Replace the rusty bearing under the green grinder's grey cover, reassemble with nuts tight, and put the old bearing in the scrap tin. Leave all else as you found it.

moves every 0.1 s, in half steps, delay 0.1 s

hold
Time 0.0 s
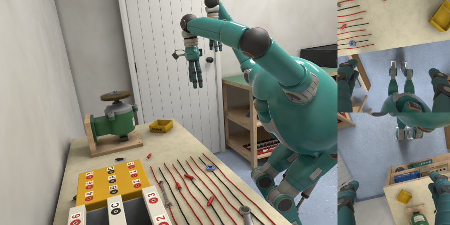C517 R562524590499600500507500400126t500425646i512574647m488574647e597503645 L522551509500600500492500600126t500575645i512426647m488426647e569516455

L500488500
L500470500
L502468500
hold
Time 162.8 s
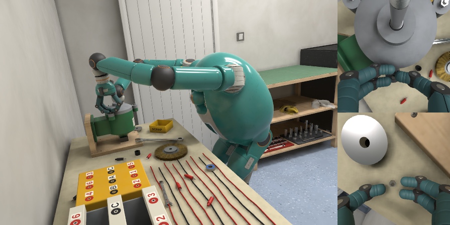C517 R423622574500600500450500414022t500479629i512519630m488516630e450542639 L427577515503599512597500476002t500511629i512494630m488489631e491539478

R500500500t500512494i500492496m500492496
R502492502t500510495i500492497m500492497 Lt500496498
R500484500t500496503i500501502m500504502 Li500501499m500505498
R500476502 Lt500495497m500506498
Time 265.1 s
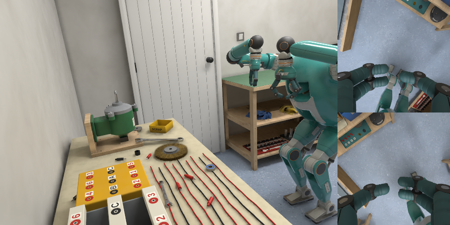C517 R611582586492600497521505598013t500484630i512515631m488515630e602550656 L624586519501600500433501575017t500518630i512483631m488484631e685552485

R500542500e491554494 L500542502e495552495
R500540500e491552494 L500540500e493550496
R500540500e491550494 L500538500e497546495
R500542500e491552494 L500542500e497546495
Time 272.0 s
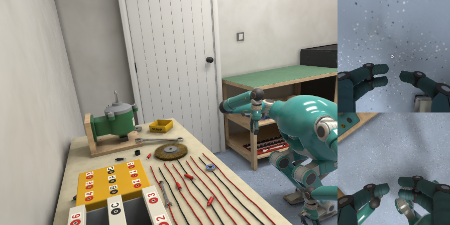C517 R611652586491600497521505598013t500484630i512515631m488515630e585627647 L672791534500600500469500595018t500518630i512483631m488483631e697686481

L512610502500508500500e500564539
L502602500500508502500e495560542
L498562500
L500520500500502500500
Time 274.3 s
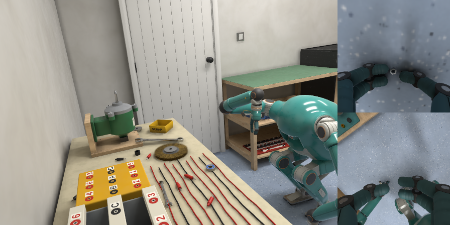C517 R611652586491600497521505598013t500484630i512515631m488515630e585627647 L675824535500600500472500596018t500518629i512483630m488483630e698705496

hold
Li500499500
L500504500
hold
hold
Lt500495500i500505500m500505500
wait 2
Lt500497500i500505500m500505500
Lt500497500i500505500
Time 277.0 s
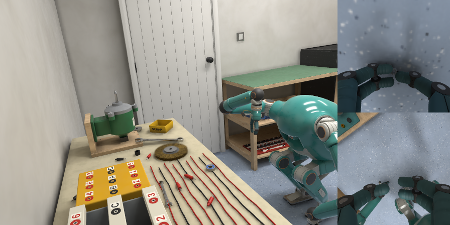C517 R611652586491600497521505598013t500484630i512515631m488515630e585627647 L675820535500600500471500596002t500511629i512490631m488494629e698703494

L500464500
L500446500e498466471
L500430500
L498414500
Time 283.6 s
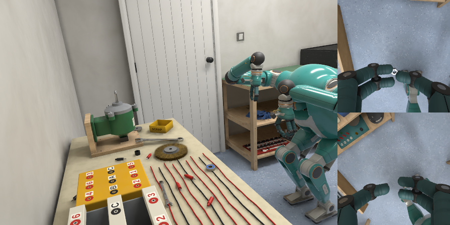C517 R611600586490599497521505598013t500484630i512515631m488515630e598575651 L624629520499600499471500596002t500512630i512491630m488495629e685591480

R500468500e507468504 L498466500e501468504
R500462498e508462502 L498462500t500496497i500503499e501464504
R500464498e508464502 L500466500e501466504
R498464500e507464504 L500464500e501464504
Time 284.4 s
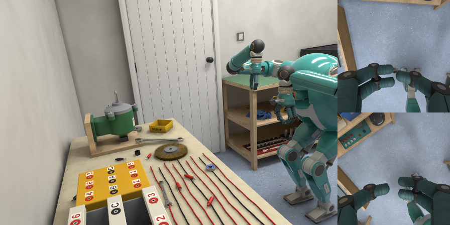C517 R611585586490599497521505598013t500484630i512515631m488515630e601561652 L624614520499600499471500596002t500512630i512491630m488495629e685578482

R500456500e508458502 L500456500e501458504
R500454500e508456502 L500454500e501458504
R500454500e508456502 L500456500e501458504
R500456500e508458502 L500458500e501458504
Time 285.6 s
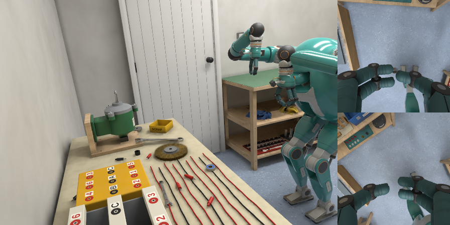C517 R611565586490599497521505598013t500484630i512515631m488515630e605541653 L624594520500600500471500596002t500512630i512491630m488495629e686558484

hold
hold
B501500500
B505500500
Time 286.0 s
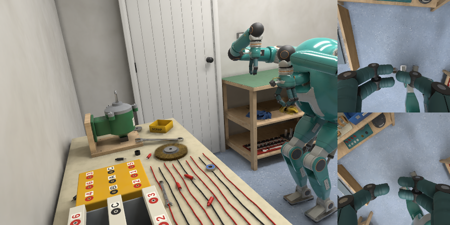C517 R611565586491600497521505598013t500484630i512515631m488515630e605540653 L624594520500600500471500596002t500512630i512491630m488495629e686558484

Lt500495497i500503499 B511500500
B518500500
B525501499
B531501499
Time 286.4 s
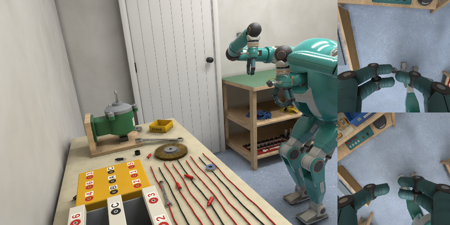C517 R604565584491600497521505598013t500484630i512515631m488515630e598540651 L617594518500600499471500596001t500511630i512490631m488495629e679558482

B537501499
B542501499
B548501499
B553501499
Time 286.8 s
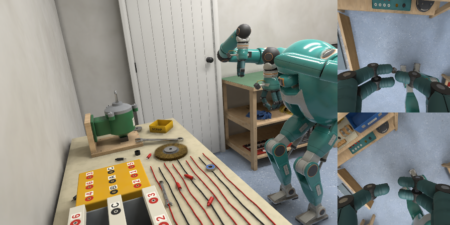C517 R589565579491600497521505598013t500484630i512515631m488515630e586540647 L603594513500600499472500596001t500511630i512490631m488495629e667558478

B557501499
B561501499
B565501499
B568501498
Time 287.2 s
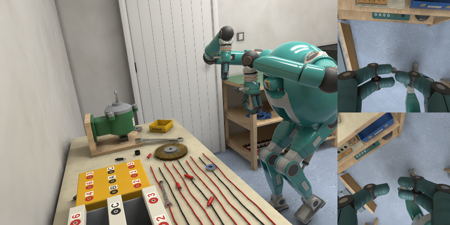C517 R565565572491600497522505598013t500484630i512515631m488515630e563540640 L578594506500600499472500596001t500511630i512490631m488495629e643557471

B570501498
B571502498
B572502499
B572501499
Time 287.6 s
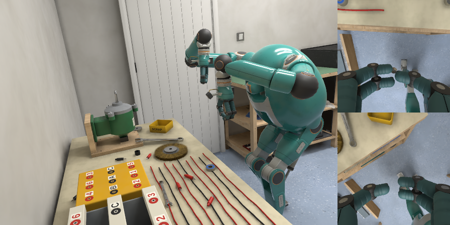C517 R531565562491600497522505597013t500484630i512515631m488515630e526540629 L544594496500600500473500596001t500511630i512490631m488495629e605557459

Lt500497498i500505497 B572501499
B571501498
B569501498
B567502498
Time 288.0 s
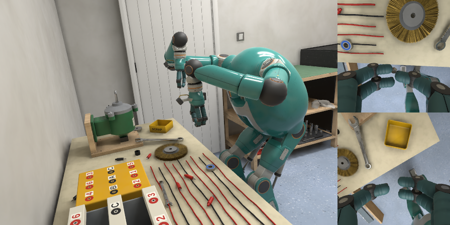C517 R505565555491600497523505597013t500484630i512515631m488515630e504540623 L517594488500600500473500596001t500511630i512490631m488495629e582557452

B565502499
L500500500 B562501499
B557501499
B553501499
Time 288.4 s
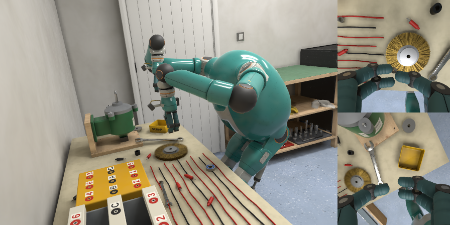C517 R475565546491600497523505597013t500484630i512515631m488515630e471540613 L487594479500600500473500596001t500511630i512490631m488495629e549558442

B547501499
B542501499
B536501499
B531500499
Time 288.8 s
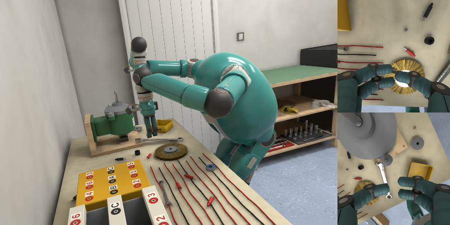C517 R459565541491600497523505597013t500484630i512515631m488515630e457540609 L470594475500600500474500596001t500511630i512490631m488495629e534558438

B524500499
B518500500
B511500500
hold
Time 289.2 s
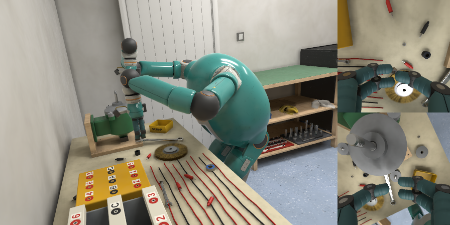C517 R449565539491600497523505597013t500484630i512515631m488515630e445540606 L460594472500600500474500596001t500511630i512490631m488495629e522558435

hold
hold
L502514490e511494494
L501532478e522488490
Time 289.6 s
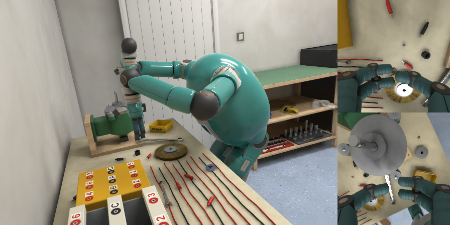C517 R449565539491600497523505597013t500484630i512515631m488515630e445540606 L461595471500600499474501596001t500511630i512490631m488495629e523557434

L502560470e527502489
L503586468
L503604476
L501596484
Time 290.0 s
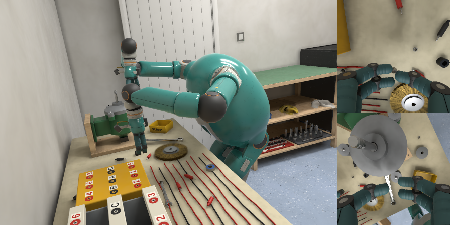C517 R449565539491600497523505597013t500484630i512515631m488515630e445540606 L461612465500600500474501596001t500511630i512490631m488495629e528561432

L502560492
hold
L500500500
hold
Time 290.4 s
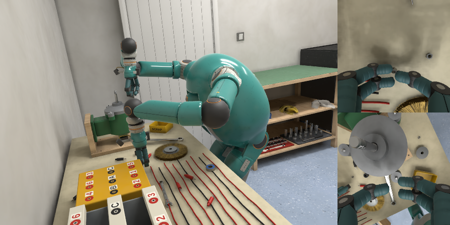C517 R449565539491600497523505597013t500484630i512515631m488515630e445540606 L462620464500600499474501597001t500511630i512490631m488495629e529564432

L498502500
L496508499502500500500t500498499i500506496
L496516499
L498516500
L500512500
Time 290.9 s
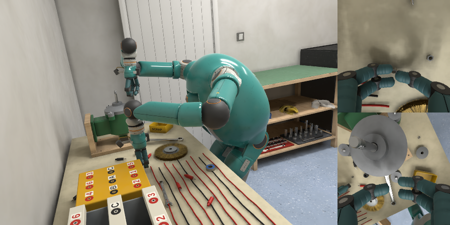C517 R449565539491600497523505597013t500484630i512515631m488515630e445540606 L461622464500600500474500596001t500511630i512490631m488495629e529564432

L500506502
hold
hold
hold
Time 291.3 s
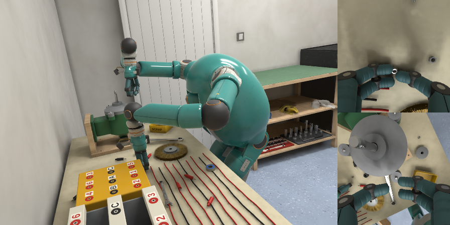C517 R449565539491600497523505597013t500484630i512515631m488515630e445540606 L461623464500600500474500596002t500511630i512491630m488495629e529565432

L500504500
L500506500t500497498i500505498
hold
hold
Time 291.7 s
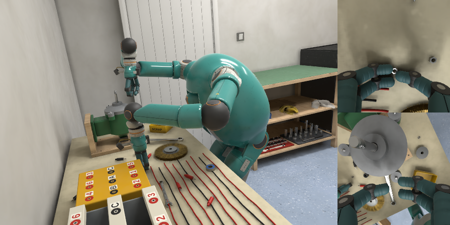C517 R449565539491600497523505597013t500484630i512515631m488515630e445540606 L461624464500600500474500597002t500511630i512490630m488495629e529565432

R496476499500532498500t500496500i500504500m500504500e507450506 Li500503499
R492452498501566496500t500487500i500513500m500513500e520404510 Lt500499500i500501500e500500500
R485444495501584496500t500481503i500520504m500520504e531392508 L500502498t500501500i500499500m500499500
R477452493499590496500t500483504e536400503 Lt500503500i500498500m500497500
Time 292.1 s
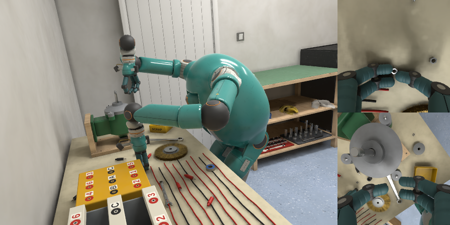C517 R448558538492600500553504585027t500477630i512521631m488521630e449525607 L461624464500600500474500597002t500511630i512490631m488495629e529565432

R469458494499592496500t500490503e538416496 Lt500504500i500496500m500496500
R463462492496592497500e529446488 Lt500505500i500495500m500495500
R459474491496590497500e516478481 Lt500507500i500494500m500492501
R453486488496588497500e510492480 Li500494500m500493501
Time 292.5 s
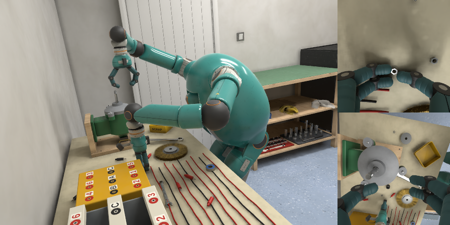C517 R442550537497600503592502540053t500464633i512534634m488534634e454513606 L461624464500600500474500597007t500514629i512488630m488491629e529565433

R453506488496580499500e504502482 L500494500t500505500i500495500
R459518490496568499500e499508487 L500488500i500498500
R475516495498540500500 L500482500t500499500i500501500m500498500
L498482502
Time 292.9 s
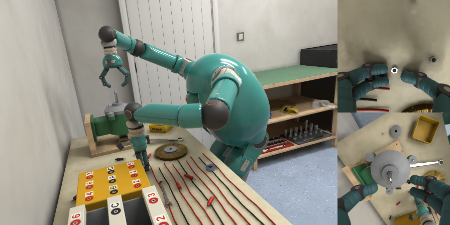C517 R432551535501600500597500477053t500464633i512535634m488535634e455513602 L461622464500600500474500596020t500520629i512482630m488485630e529564432

Lt500497500
R500500500 L500498500
hold
hold
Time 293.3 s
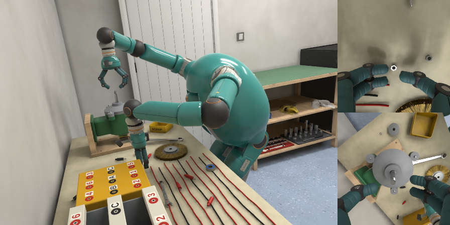C517 R432551534500600500597500475053t500464633i512535634m488535634e455513602 L461621464500600500474500597017t500518629i512484630m488483630e529564432

R496520497
R493540496
R493550496
R496548499
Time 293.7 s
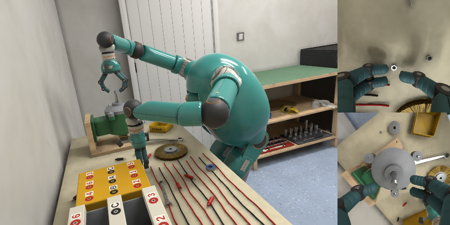C517 R431557534500600500597500476053t500464633i512535634m488535634e454515602 L461621464500600500474500596017t500517629i512484630m488483630e529564432

R500550500498500500500
R502548500e489516512
R500538500
R500524500
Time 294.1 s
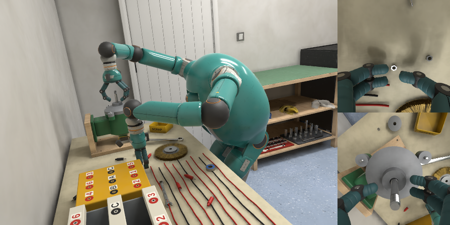C517 R431568534500600500597500476054t500464633i512535634m488535634e451521604 L461621464500600500474500596017t500517629i512484630m488483630e529564432

R500520500
R500518500t500502497i500496496m500496496
R500514500t500503499i500498500m500498500
R500510500t500509497i500494499m500494499
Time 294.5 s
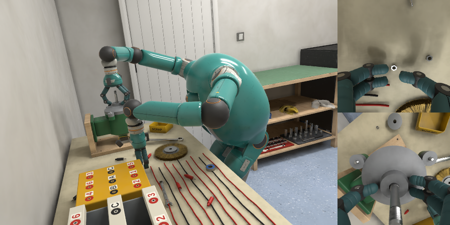C517 R431572534500600500597500475049t500466632i512532632m488532632e450523605 L461621464500600500474500597017t500517629i512484630m488483630e529564432

Rt500502499i500499500m500499500
Rt500507499i500494498m500494498
Rt500511497i500489496m500490496 L500500500
Rt500515495i500487495m500488495
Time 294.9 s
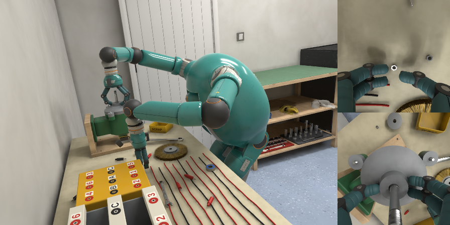C517 R431572534500600499597500475043t500470631i512530632m488529632e450523605 L461621464500600500474500596017t500517629i512484630m488483630e529564432

Ri500490497
Rt500517492i500484494m500485494
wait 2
R500498500
R500494500
R500490500
R500488500
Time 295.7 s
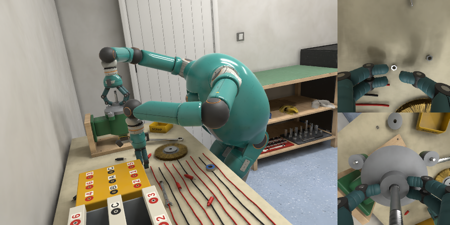C517 R430572534500600500597500476038t500472630i512528631m488527631e450523605 L461621464500600500474500597017t500517629i512484630m488483630e529564432

R500486500
R500486500
R500488500
R500486500
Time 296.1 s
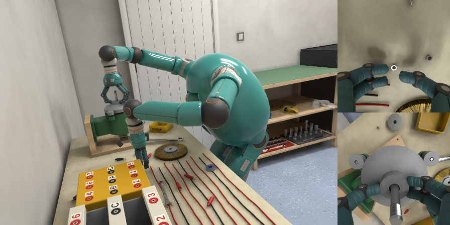C517 R430570534500600500597500476038t500472630i512528631m488527631e450522605 L461620464500600500474500597017t500517629i512484630m488483630e529564432

R500470500
R500450500
R500442500
R500444500e517472489
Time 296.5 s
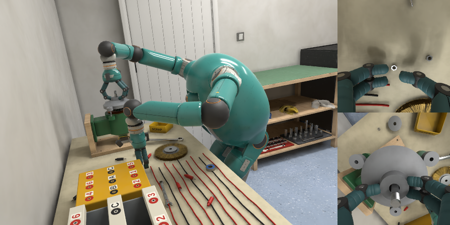C517 R430562534500600500597500476038t500472630i512528631m488527631e452518603 L461620464500600500474500596017t500517629i512484630m488483630e529564432

R500446500e519470488
R500444500
R500444500
R500448500
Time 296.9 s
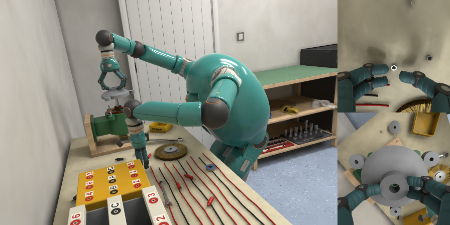C517 R430552534500600500597500476038t500472630i512528631m488527631e455514601 L461621464500600500474500597017t500517629i512484630m488483630e529564432

R500468500
hold
hold
hold
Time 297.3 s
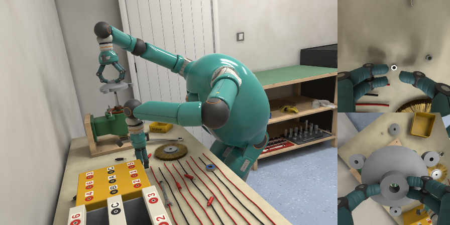C517 R430545534500600500597500476038t500472630i512528631m488527631e457512599 L461620464500600500474500597017t500517629i512484630m488483630e529564432

hold
L502472500
L500448500
L500458500
hold
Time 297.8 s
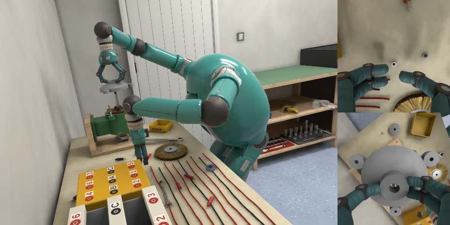C517 R430545534500600500597500476038t500472630i512528631m488527631e457512599 L461615464500600500474500597017t500517629i512484630m488483630e529562432

hold
hold
Lt500502503i500498503m500498503
Lt500514512i500486512m500486512
Lt500533518i500465518m500465518
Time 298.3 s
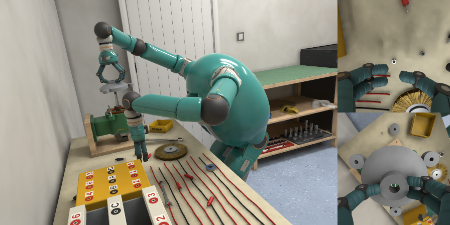C517 R430545534500600500597500476038t500472630i512528631m488527631e457512599 L461613464500600500474500596023t500520633i512481634m488480634e529561432

Lt500548514i500455514m500455514
Lt500543506i500459506m500460506
Lt500529499
Li500485498m500485498
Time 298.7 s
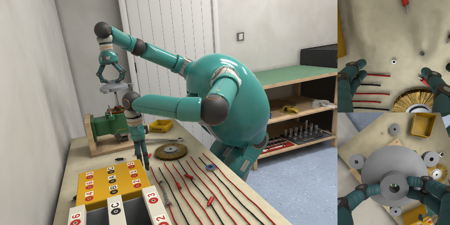C517 R430545534500600500597500476038t500472630i512528631m488527631e457512599 L461613464500600500474500596119t500570647i512433648m488434648e529561432

Rt500517490i500485494m500486495
Lt500502499
R499490516 L498476512t500492499i500508499m500509499
R494478548 L495436536t500488500i500512500m500512500
